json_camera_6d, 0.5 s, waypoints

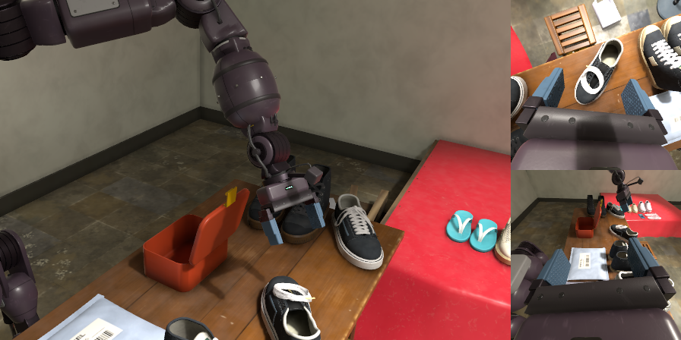R -389 126 628, 52 -21 83, 85 6 -52, 94. L 83 122 1014, 32 94 -5, -85 26 -46, 94. Camera 1262, 5 -89 -44
{"right": {"position": [-0.389, 0.126, 0.628], "rotation": [-0.061, -0.976, -0.211, 0.852, 0.059, -0.520], "gripper": 0.094}, "left": {"position": [0.083, 0.122, 1.014], "rotation": [0.419, -0.193, -0.887, -0.849, 0.265, -0.458], "gripper": 0.094}}

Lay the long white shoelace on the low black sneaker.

{"right": {"position": [-0.390, 0.125, 0.628], "rotation": [-0.062, -0.976, -0.210, 0.852, 0.058, -0.521], "gripper": 0.094}, "left": {"position": [0.085, 0.097, 0.999], "rotation": [0.373, -0.236, -0.897, -0.843, 0.317, -0.434], "gripper": 0.094}}
